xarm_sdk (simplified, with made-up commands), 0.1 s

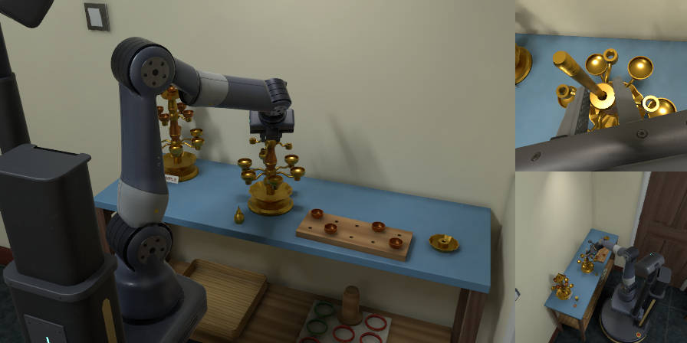R 510 -133 212, 62 26 -74, 38 -92 0, 29. Base. Camera -704 -574 774, 83 33 -46, 36 -93 -1
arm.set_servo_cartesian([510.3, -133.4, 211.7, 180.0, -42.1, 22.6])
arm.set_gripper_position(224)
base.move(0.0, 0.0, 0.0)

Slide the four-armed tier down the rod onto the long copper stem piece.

arm.set_servo_cartesian([510.1, -134.1, 211.4, 180.0, -42.0, 22.6])
arm.set_gripper_position(340)
base.move(0.0, 0.1, 0.0)
